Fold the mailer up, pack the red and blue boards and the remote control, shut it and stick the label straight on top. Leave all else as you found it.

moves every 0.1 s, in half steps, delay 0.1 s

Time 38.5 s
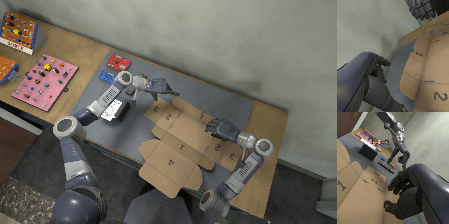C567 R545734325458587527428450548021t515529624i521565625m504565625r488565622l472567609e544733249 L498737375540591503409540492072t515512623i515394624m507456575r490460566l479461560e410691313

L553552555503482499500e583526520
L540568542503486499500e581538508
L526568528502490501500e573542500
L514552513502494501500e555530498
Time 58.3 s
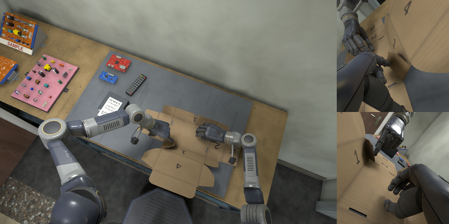C567 R538762329453586518420449531018t516532624i521565625m504565625r488565622l472567609e580723239 L489758323500600500403500525072t515512623i514395624m507456574r490460566l479461560e396685307

L502502496i501497499
Rt497470501 L488482521
L472464544i501495498
L469446560500496500500
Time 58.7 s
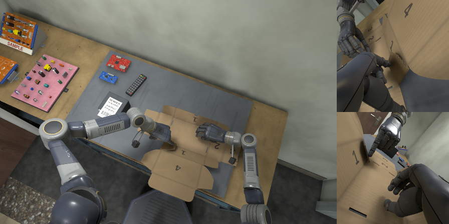C567 R538762329453586518420449531018t516532625i521565625m504565625r488565622l472567609e580723239 L488757325500600500403500525072t515512623i515395624m507456574r490460566l479461560e395684306

Rt496470500 L471434568500490500500i500499499e491466500
Rt496470500 L473438574500482500500i500499500e493462501
L474450576500474500500
L474472572500468500500
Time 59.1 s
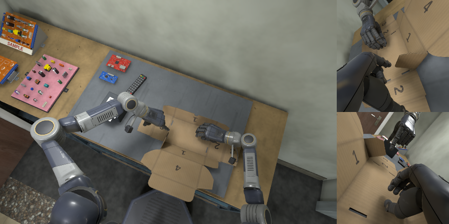C567 R538763329453586518420449531019t515531623i521565625m504565625r488565622l472567609e580723239 L481744340500600500401500515071t515512623i516396624m507456574r490460566l479461560e393677306

L477492566499464502500
L482504565500462500500e505492504
L490508566502464501500
Rt497471502 L508514571502464501500
